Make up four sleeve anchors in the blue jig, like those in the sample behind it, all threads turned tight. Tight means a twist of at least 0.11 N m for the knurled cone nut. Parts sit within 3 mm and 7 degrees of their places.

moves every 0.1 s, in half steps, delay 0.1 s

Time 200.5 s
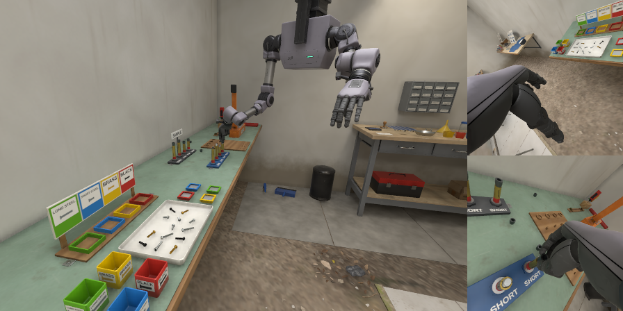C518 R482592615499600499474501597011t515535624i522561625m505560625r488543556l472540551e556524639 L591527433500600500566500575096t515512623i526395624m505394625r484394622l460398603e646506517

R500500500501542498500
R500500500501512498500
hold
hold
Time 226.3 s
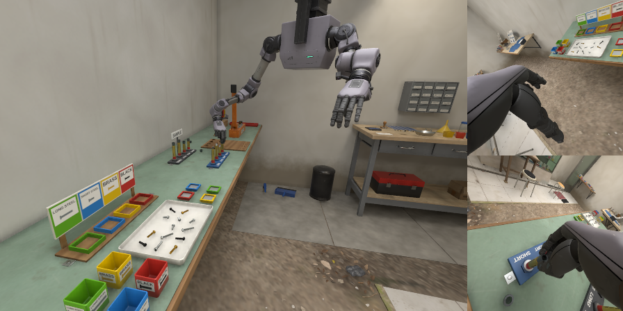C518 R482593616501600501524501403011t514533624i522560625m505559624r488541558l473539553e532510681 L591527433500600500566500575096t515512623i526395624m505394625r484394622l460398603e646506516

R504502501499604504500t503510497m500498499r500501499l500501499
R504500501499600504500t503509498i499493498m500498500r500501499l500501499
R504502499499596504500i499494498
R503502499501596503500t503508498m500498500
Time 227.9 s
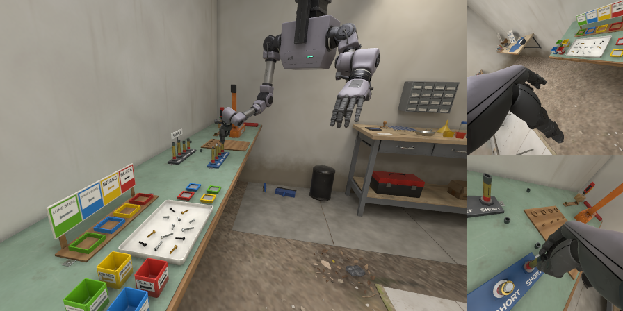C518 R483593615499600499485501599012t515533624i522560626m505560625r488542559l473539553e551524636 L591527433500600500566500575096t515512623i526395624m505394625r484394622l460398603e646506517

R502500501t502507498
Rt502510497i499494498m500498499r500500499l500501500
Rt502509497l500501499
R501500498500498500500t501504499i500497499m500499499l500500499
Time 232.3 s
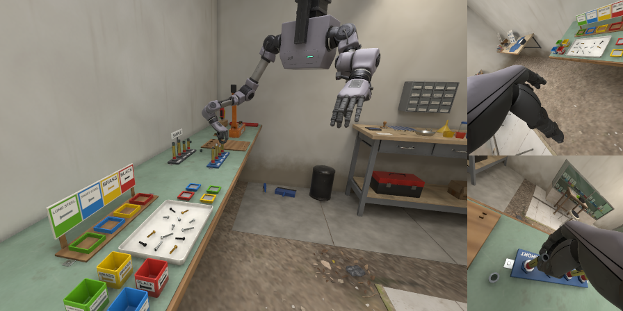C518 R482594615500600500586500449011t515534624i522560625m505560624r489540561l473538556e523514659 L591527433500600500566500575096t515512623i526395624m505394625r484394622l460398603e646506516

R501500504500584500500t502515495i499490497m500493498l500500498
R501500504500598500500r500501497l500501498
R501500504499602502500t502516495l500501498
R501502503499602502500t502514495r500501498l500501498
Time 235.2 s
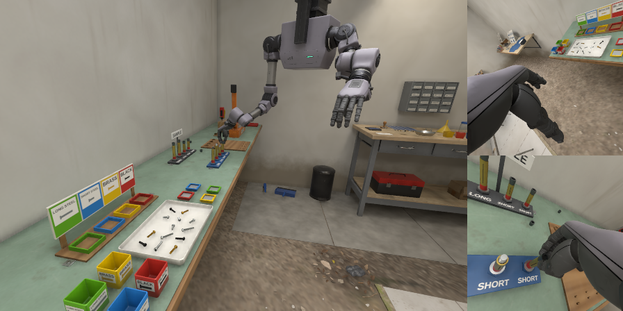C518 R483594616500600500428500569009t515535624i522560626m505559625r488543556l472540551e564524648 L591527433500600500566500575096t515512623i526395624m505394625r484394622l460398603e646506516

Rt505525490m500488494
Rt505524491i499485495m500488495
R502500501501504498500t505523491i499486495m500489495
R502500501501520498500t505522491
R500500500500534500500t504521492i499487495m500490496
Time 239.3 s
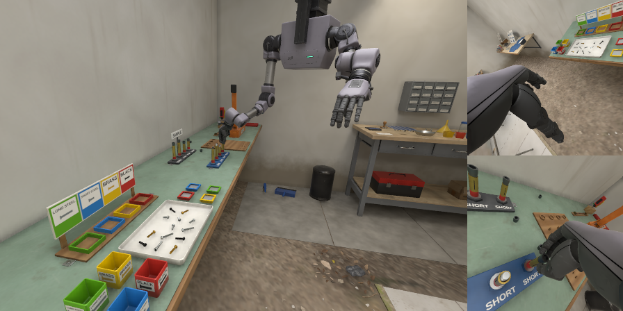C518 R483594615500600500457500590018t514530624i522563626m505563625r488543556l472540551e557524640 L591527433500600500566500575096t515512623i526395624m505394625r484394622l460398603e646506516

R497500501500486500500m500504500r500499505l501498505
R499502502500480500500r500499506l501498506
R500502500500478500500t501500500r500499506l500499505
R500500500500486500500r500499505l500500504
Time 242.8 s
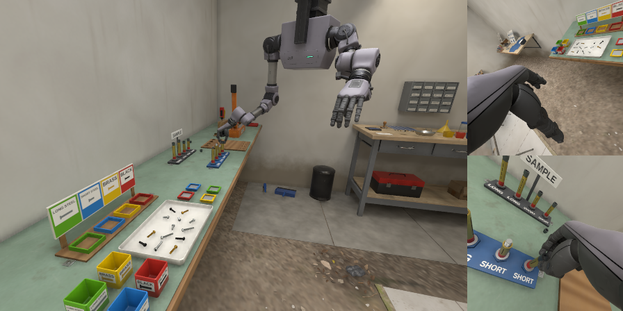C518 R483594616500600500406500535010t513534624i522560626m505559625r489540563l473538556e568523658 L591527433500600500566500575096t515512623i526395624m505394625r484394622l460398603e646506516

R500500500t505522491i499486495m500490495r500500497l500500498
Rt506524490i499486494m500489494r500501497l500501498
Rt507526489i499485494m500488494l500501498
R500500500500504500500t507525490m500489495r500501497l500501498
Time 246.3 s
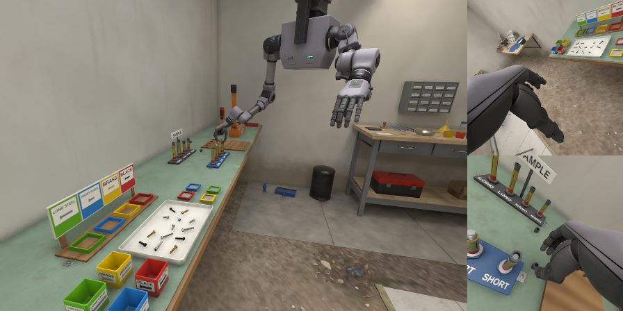C518 R479597631500600500402500520035t515522624i523572626m505572625r489540566l473537560e563519673 L591527433500600500566500575096t515512623i526395624m505394625r484394622l460398603e646506516

R498540512500480500500
R501522503
R500510500
R500504500498500499500
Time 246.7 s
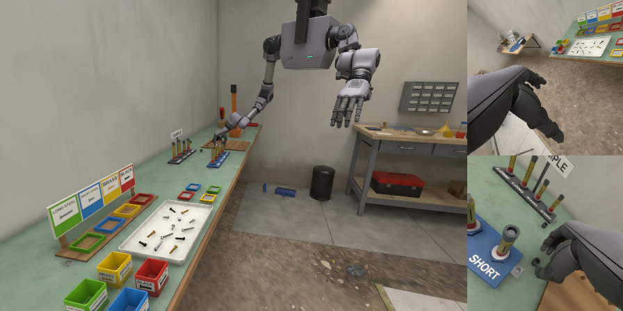C518 R478606635500600501400500504035t515522624i523572626m505572625r489540566l473537560e561519675 L591527433500600500566500575096t515512623i526395624m505394625r484394622l460398603e646506516

hold
hold
hold
R498514499501498503500t500503500i500495499m500497500
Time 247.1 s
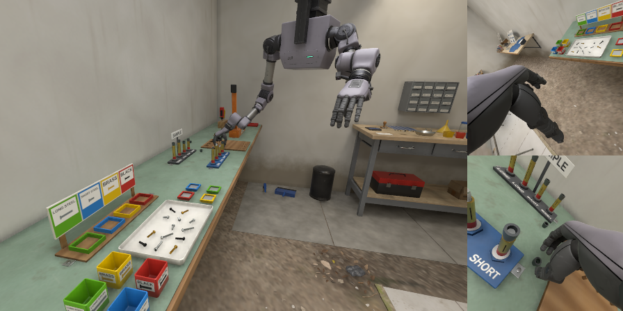C518 R478607635501600500400501503035t515522624i523572626m505572625r489540566l473537560e560519675 L591527433500600500566500575096t515512623i526395624m505394625r484394622l460398603e646506516

R498526499t500507500i499492499m500494500
R499532497t500509500i499489500m500491500
R501528498t500510500i500496500m500490500
R500518500t500503500i500496500m500496500
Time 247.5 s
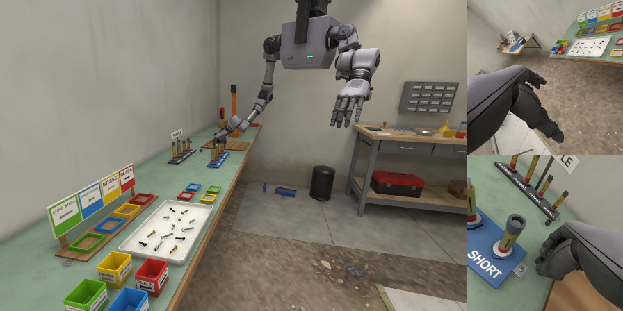C518 R477612635500600500400500503019t515529624i522563625m505564625r489540566l473537560e559520672 L591527433500600500566500575096t515512623i526395624m505394625r484394622l460398603e646506516

Rt500503500i500497500m500497500
Ri500498500
Rt501507498i500497499m500497499r500500498l500500498
Rt501509497i500496498m500496498r500500497
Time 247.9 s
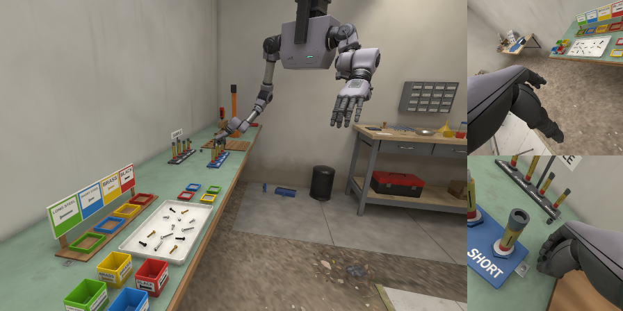C518 R477613634500600500400499503014t515531624i522561625m505561625r489540566l473537560e559520671 L591527433500600500566500575096t515512623i526395624m505394625r484394622l460398603e646506516

Rt501510497i500494498m500495498r500500497l500500497
R500498500r500500497
R500488500r500500497l500500498
R500474500r500500497l500500498
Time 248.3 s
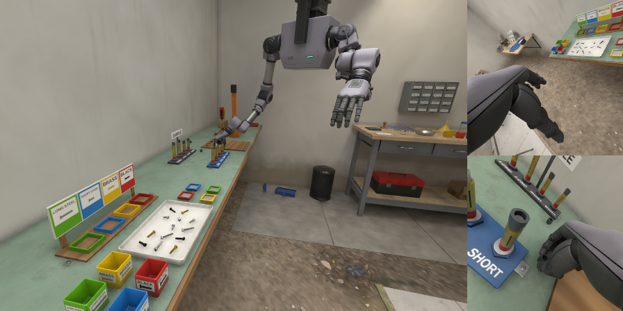C518 R477613634500600500400500503012t515533624i522560625m505560625r489540562l473537556e559520671 L591527433500600500566500575096t515512623i526395624m505394625r484394622l460398603e646506516

R500466500500492500500r500500497l500500498
R501462498500484500500
R500464500500470500500r500501497l500501498
R499466497500456500500
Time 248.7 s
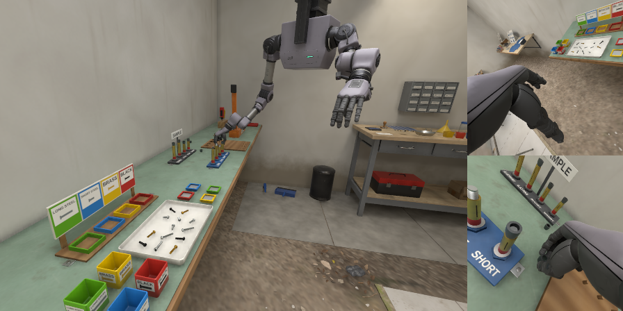C518 R477606634499600500400499494012t515533624i522560625m505560625r489540559l473538554e560518676 L591527433500600500566500575096t515512623i526395624m505394625r484394622l460398603e646506516

R499464496500446500500
R499462491500440500500r500501499l500501498
R500462487500438500500
R500462483500436500500t501510497m500495498r500502499
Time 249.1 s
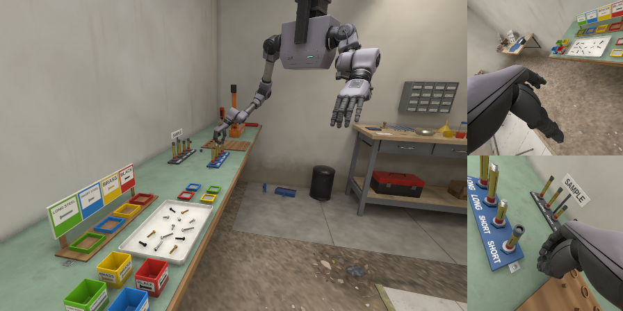C518 R477598633499600500411499455012t515533624i522560625m505560625r488542556l473539552e558513686 L591527433500600500566500575096t515512623i526395624m505394625r484394622l460398603e646506516

R501464479501436498500t501512497i500494498m500494498l500501499
R500466477501436498500t501513496i499493498
R501470473499436497500
R502474469499436497500
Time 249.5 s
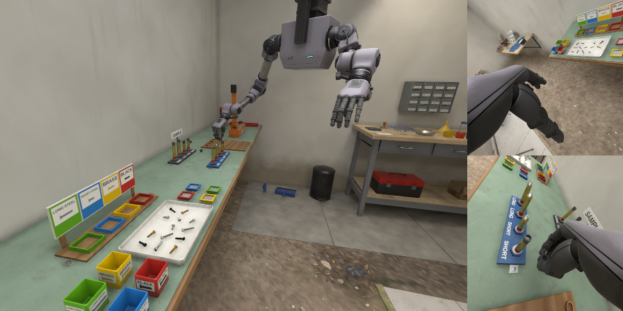C518 R477590628499600500441500419011t515534624i522560625m505559625r488543555l472540551e549507694 L591527433500600500566500575096t515512623i526395624m505394625r484394622l460398603e646506516

R502478465500434500500
R500480464500436500500
R500484462501436498500
R498486461501436498500
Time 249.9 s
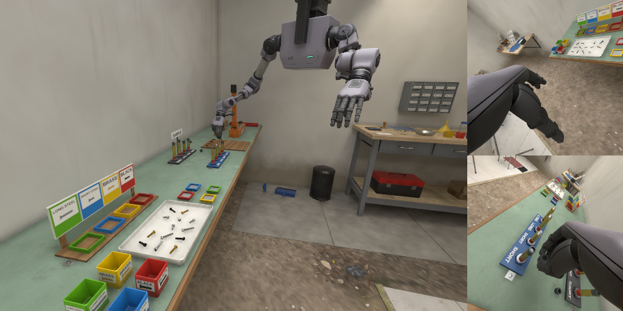C518 R478586621499600500485500401011t515534624i522560625m505559625r488543555l472540551e537504694 L591527433500600500566500575096t515512623i526395624m505394625r484394622l460398603e646506516

R501488460501436498500
R502488458501434498500t501511496
R502488458501436498500
R501488460501436498500
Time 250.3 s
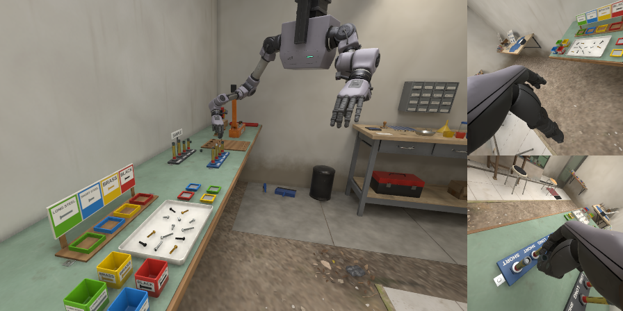C518 R478583612499600500532500405011t515534624i522560625m505559625r488543555l472540551e528507684 L591527433500600500566500575096t515512623i526395624m505394625r484394622l460398603e646506517

R501490460501436498500
R501492460501436498500
R501496460503436499500
R501502460502438501500
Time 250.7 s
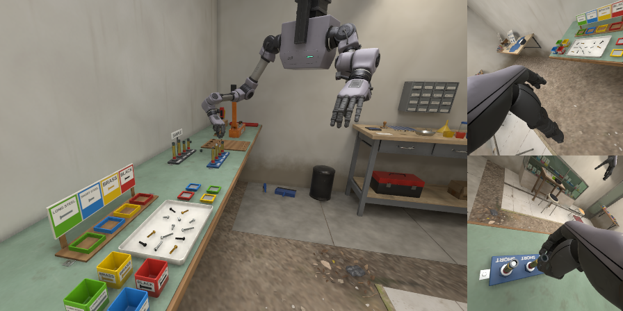C518 R479581604500600499572499431011t515533623i522560625m505559625r488543555l472540551e523512665 L591527433500600500566500575096t515512623i526395624m505394625r484394622l460398603e646506517

R500514468502442501500
R501524479502446501500
R501522490503458499500
R501518496503472499500
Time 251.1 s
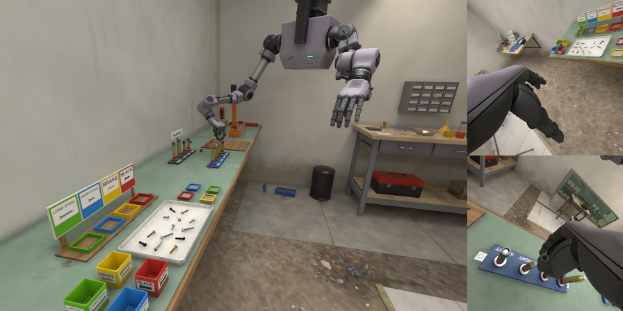C518 R479584598500600499594499466011t515533623i522560625m505559625r488543555l472540551e520514644 L591527433500600500566500575096t515512623i526395624m505394625r484394622l460398603e646506516

R500512500502486501500t500510497i500494498
R500508500501494503500t500508498i500495499m500496498
hold
hold
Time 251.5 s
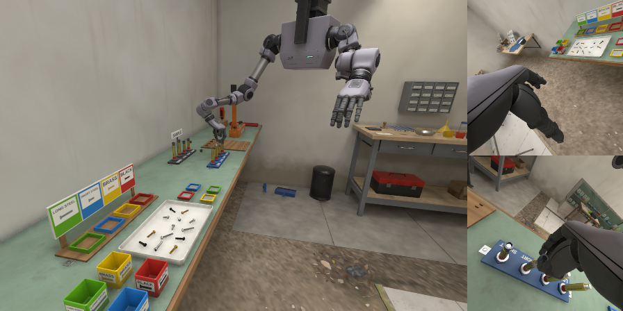C518 R479587598500600500597500475012t515533624i522560625m505559625r488543555l472540551e520513637 L591527433500600500566500575096t515512623i526395624m505394625r484394622l460398603e646506516

hold
R499510502499500497500
R499520502496500494500
R499522502
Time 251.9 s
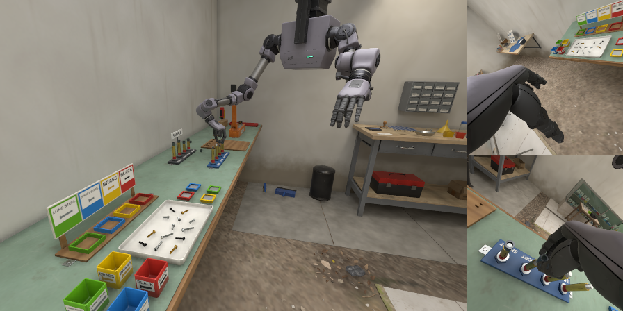C518 R479588598501600499597499475012t514533624i522560625m505559625r488543555l472540551e519513636 L591527433500600500566500575096t515512623i526395624m505394625r484394622l460398603e646506516

R499518502
R502512501
hold
Rt501511497i500495498m500496499
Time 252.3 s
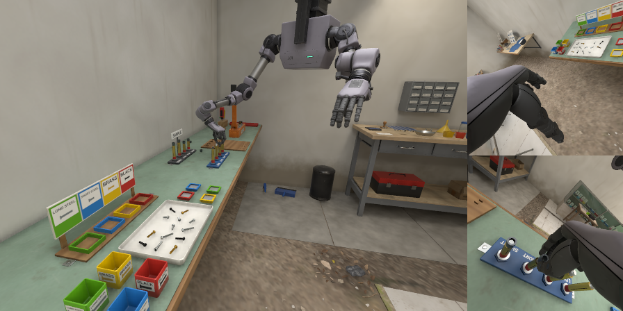C518 R478591598502600498597497475011t514532624i522559625m505559624r488543555l472540551e518512634 L591527433500600500566500575096t515512623i526395624m505394625r484394622l460398603e646506516

Rt501513496i500494498
Rt501514496m500495499
R502496501
R502486501
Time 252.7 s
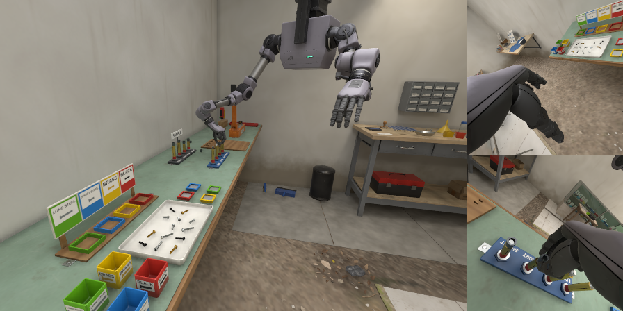C518 R479591598502600498597497475011t514533624i521559625m505559625r488543555l472540551e518512634 L591527433500600500566500575096t515512623i526395624m505394625r484394622l460398603e646506516

R502482501
R500484500t500507498i500496498m500496498
R498490499t500506498
R498494499501500498500t500505499i500496499
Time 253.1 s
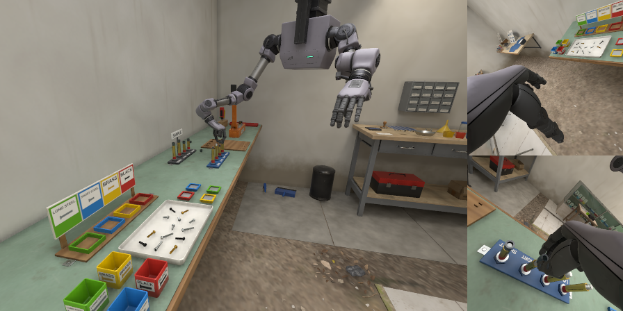C518 R479588598502600498597497475011t514533624i522560625m505559625r488543555l472540551e519513637 L591527433500600500566500575096t515512623i526395624m505394625r484394622l460398603e646506516

Rt501507498
Rt501509498i500496499
hold
hold
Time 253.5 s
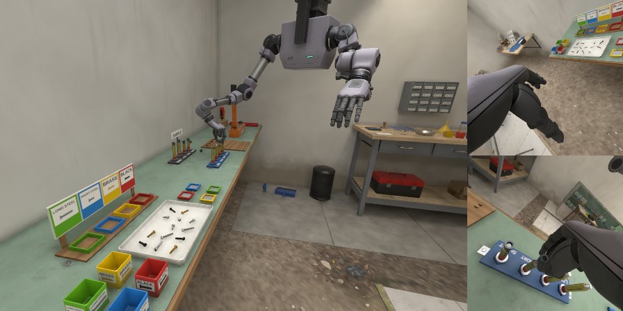C518 R479587598503600498597497475012t514533624i522559625m505559625r488543555l472540551e518512636 L591527433500600500566500575096t515512623i526395624m505394625r484394622l460398603e646506516

R500504500499500504500t501507498
R502508501498500506500m500497499
R503512503498500506500
R502514501498500506500
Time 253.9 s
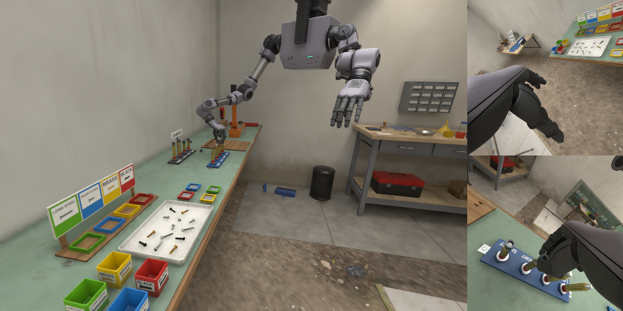C518 R479588598501600498597499475012t515533624i522560625m505559625r488543555l472540551e519513637 L591527433500600500566500575096t515512623i526395624m505394625r484394622l460398603e646506516

R502516501r500499501
R500514500
R498508499
Rt500508498m500496499
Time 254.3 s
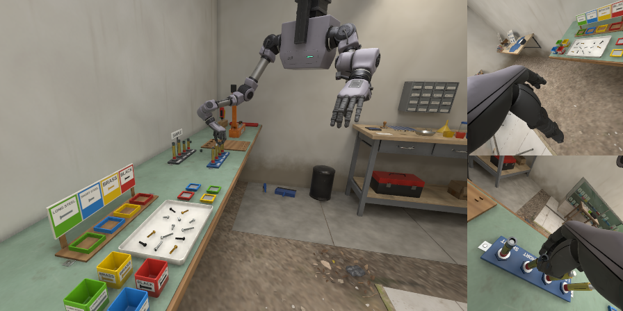C518 R478591598498600497597501475012t515533624i522560625m505559625r488542556l472540551e520514637 L591527433500600500566500575096t515512623i526395624m505394625r484394622l460398603e646506516

Rt500511497i500495498m500496498
Rt501513496i500494498m500495498r500501499
R502502501500502500500
R503502499503518497500i500494498
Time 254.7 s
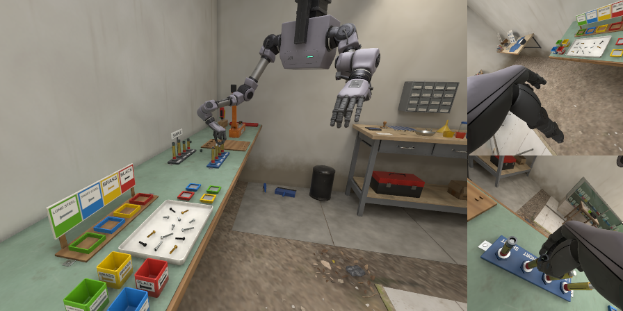C518 R479591598498600496597501475011t514533624i522559625m505559624r488543556l472540551e520513637 L591527433500600500566500575096t515512623i526395624m505394625r484394622l460398603e646506516

R503504499508542496500
R502504501505572498500i500493498m500494498
R503504503503594499500
R505504504501606498500
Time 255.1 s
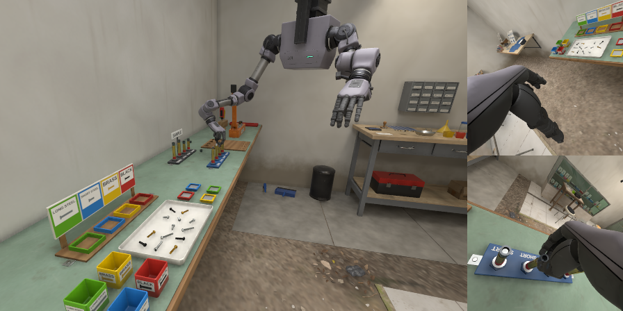C518 R479591598499600500580501440011t514533624i522560625m505559625r488543555l472540551e521515644 L591527433500600500566500575096t515512623i526395624m505394625r484394622l460398603e646506516

R503498497498608499500
R503498497497608501500
R504500499497608501500
R503498499497610501500t502511497i500494498m500494498
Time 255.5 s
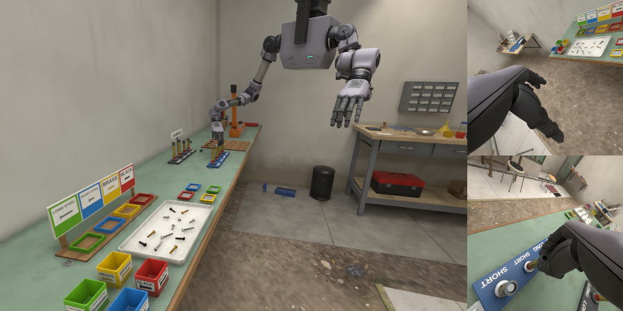C518 R479592598500600501514501401011t514533624i522559625m505559625r488543555l472540551e533517664 L591527433500600500566500575096t515512623i526395624m505394625r484394622l460398603e646506516

R501498496497610501500
R501498496499606502500t502510497
R501498496499604502500t501509497i500495498m500495497
R499498496499604502500m500496498
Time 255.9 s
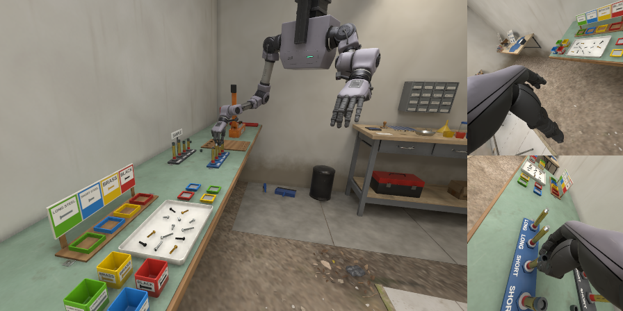C518 R480592598501600501439501421011t514533624i522559625m505559625r488543555l472540551e552521667 L591527433500600500566500575096t515512623i526395624m505394625r484394622l460398603e646506516

R499498496501604503500
R498498493501606503500t502512497m500495498
R498498495501608503500t502513496i500494498m500494497
R497498497501608503500
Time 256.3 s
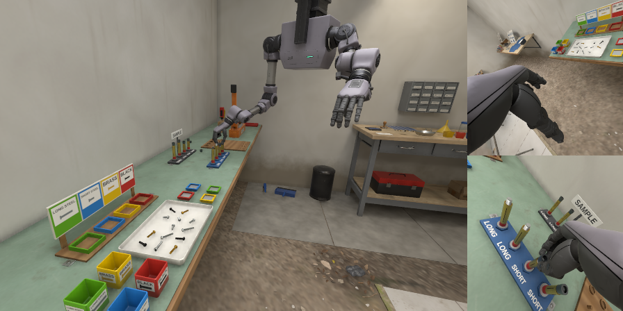C518 R480592597501600500401501485011t514533624i522559625m505559625r488543555l472540551e564524653 L591527433500600500566500575096t515512623i526395624m505394625r484394622l460398603e646506516

R497498497501610503500
R497498497501610503500
R496498499502608501500
R496498501503608499500
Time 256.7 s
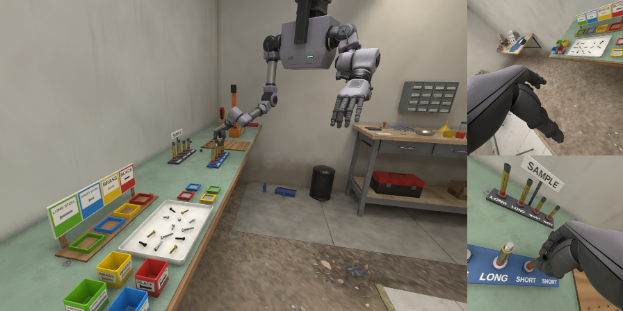C518 R479592597500600499421501561011t514533624i522559625m505559625r488543555l472540551e561524636 L591527433500600500566500575096t515512623i526395624m505394625r484394622l460398603e646506516

R496498501503608499500
R497498501502610501500
R497496501503604499500
R499496502503574499500
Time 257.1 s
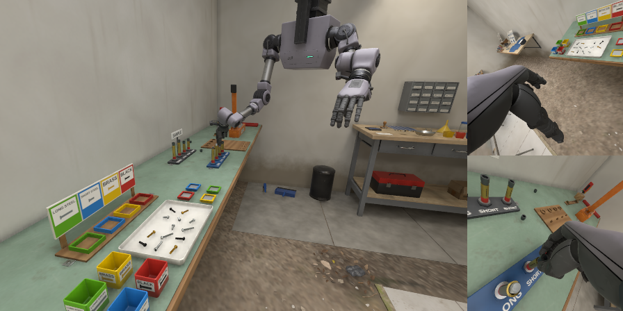C518 R479592597499600499488501599011t514533624i522559625m505559625r488543555l472540551e546520620 L591527433500600500566500575096t515512623i526395624m505394625r484394622l460398603e646506516

R497496501501532498500
hold
Rt502510497m500494498
R500498500t502508498i500495499m500496499
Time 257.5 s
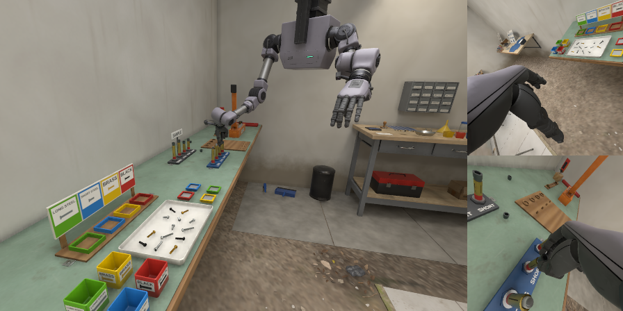C518 R478592597500600500511500599011t514533624i522559625m505559625r488543555l472540551e538516616 L591527433500600500566500575096t515512623i526395624m505394625r484394622l460398603e646506516

hold
Rt501505499i500497499m500497499
R503500499502496501500t500501500i500499500m500499500
R504500499502492501500t499500500i500500499m500500499
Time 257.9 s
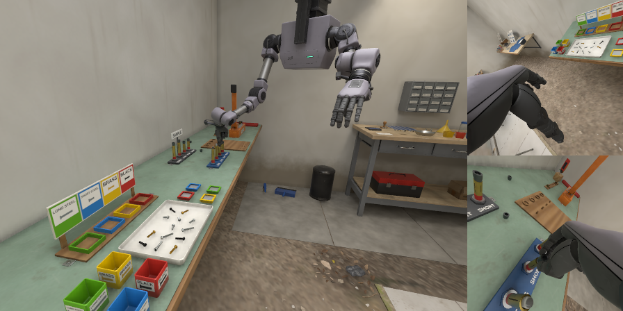C518 R478592597500600500510500599012t515532624i522560625m505560625r488543555l472540551e538516616 L591527433500600500566500575096t515512623i526395624m505394625r484394622l460398603e646506516

R504500499500484500500i500501500m500501500
R499500502500472500500t500500499m500501499
R500500500500450500500t500499500i500501500m500501500
R503500499500428500500t500496500i500504500m500504500
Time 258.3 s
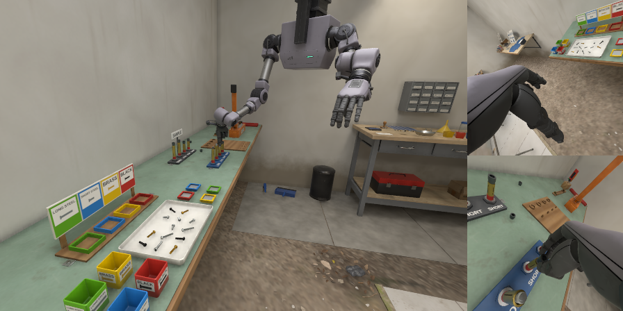C518 R479592597500600500493500600015t514531624i522561625m505561625r488543555l472540551e541518617 L591527433500600500566500575096t515512623i526395624m505394625r484394622l460398603e646506516

R504502501498406499500t500496500
R501502503498392499500t500498500i500502500
R501500503499388502500i500501500m500502500r500498503l500499503
R502500501499388502500t501500500i500501500r500499505l501498505
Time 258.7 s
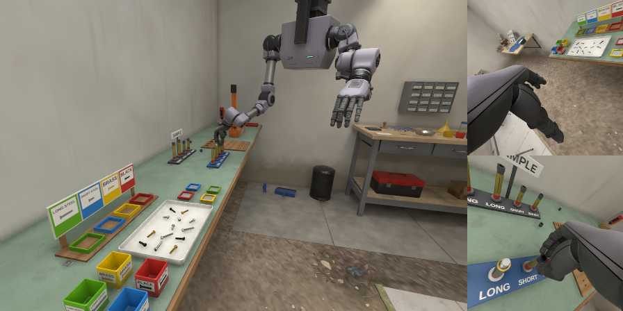C518 R479592597501600500430501571022t514528624i522565625m505565625r488543556l472540551e555523628 L591527433500600500566500575096t515512623i526395624m505394625r484394622l460398603e646506516

R502500501497388501500r500499505l501498506
R499500502497388501500i500501500r500499506l500499505
R499498502497388501500t500499500r500499505
R499498502497390501500r500499504l500500502
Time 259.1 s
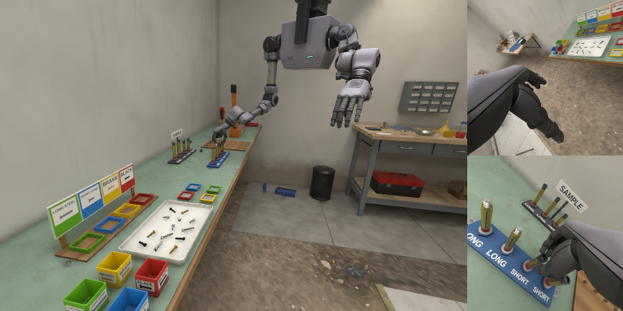C518 R479592597501600501400501495023t515528624i522566625m505566625r489541563l473538558e565524647 L591527433500600500566500575096t515512623i526395624m505394625r484394622l460398603e646506516

R497498501498392499500
R497498501498398499500l500500501
R498498499498398499500
R498500499498398499500
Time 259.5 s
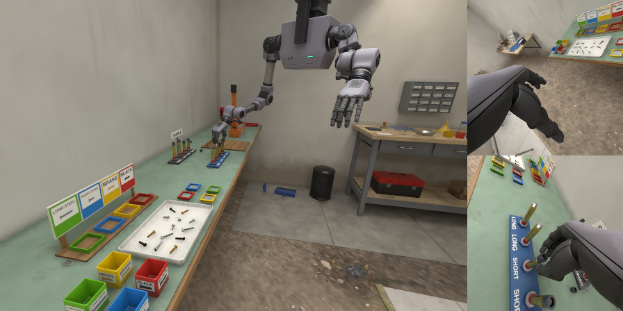C518 R479592598500600501427501432024t515527624i522566625m505566625r489540565l473538559e558522663 L591527433500600500566500575096t515512623i526395624m505394625r484394622l460398603e646506516

R496498499497392497500
R497498501497388497500
R498496499499388497500
R499496497499388497500
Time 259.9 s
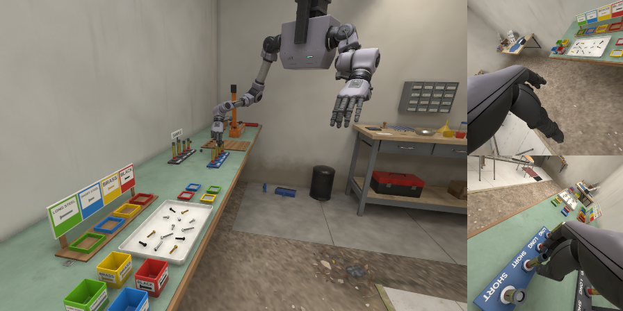C518 R479592598499600501507501400024t515527624i522566625m505566625r489540565l473538559e539518668 L591527433500600500566500575096t515512623i526395624m505394625r484394622l460398603e646506516

R498496495499388496500r500500501
R497498497499386496500
R499498497501386496500
R501496496501392498500
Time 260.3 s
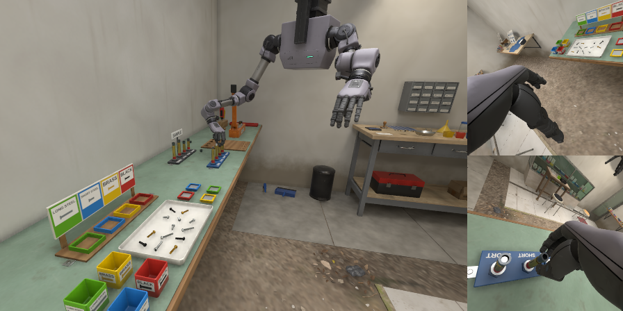C518 R478592598499600500579501438024t515527624i522566625m505566625r489540566l473538559e524515650 L591527433500600500566500575096t515512623i526395624m505394625r484394622l460398603e646506517

R501496496501428498500
hold
R501498503
R500498500501500498500
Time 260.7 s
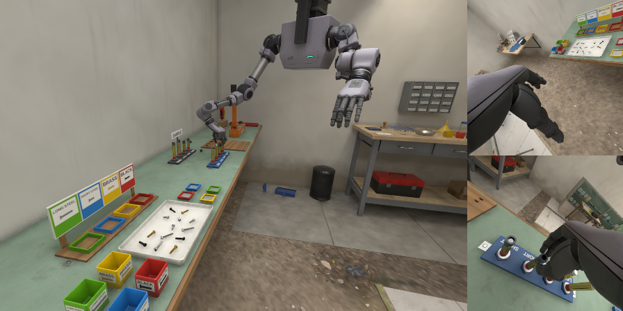C518 R479592598499600500597500476024t515527624i522566625m505566625r489540566l473538559e519513634 L591527433500600500566500575096t515512623i526395624m505394625r484394622l460398603e646506516

hold
hold
Rt500501500i500499500m500498500
Rt500504500i500495500m500495500
R500500500m500495500
